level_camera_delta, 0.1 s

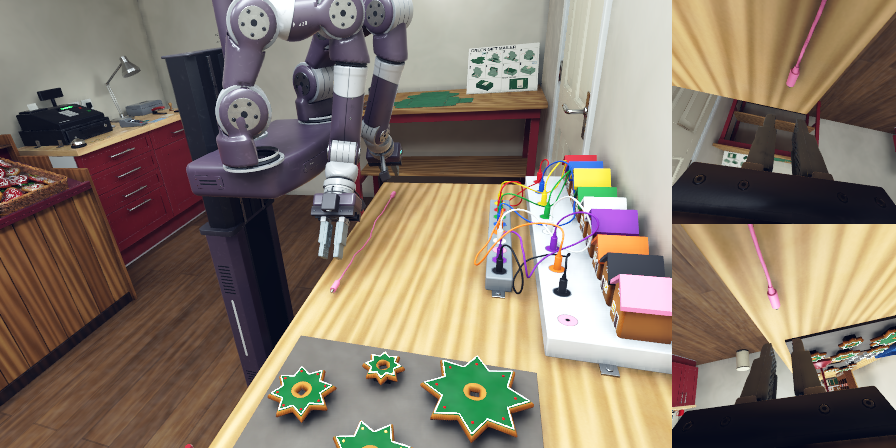R -57 421 747, -21 74 -64, 93 -5 -35, 22. L 123 419 1213, 23 73 64, -95 3 31, 22. Base. Camera 1359, -5 43 90, 99 11 0

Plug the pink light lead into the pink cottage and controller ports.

R498513501498498507500 L498517503507504503500
